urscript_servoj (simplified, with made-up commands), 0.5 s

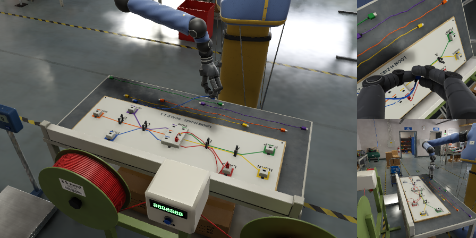R joints 71 55 -87 123 -67 -23 112, 647 -204 231, 23 22 -95, 74 60 32, 0, tips 0 -13 159, 15 -1 155, -15 17 163. Torso joints 924. Base. Camera 1975 -197 1184, -76 -10 -64, -13 99 0
servoj([1.2417, 0.9599, -1.5233, 2.1471, -1.1652, -0.3950, 1.9476])
rq_move(255)
set_thumb([0.000, -0.013, 0.159])
set_index([0.015, -0.001, 0.155])
set_middle([-0.015, 0.017, 0.163])
set_torso([0.924])
set_base([0.000, 0.000, 0.0000])

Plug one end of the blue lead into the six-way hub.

servoj([1.2888, 1.0292, -1.5628, 2.1004, -1.1796, -0.6039, 1.4598])
set_thumb([0.000, 0.006, 0.147])
set_index([0.015, -0.007, 0.151])
set_middle([-0.015, -0.009, 0.147])
set_torso([0.923])
set_base([0.000, 0.000, 0.0002])
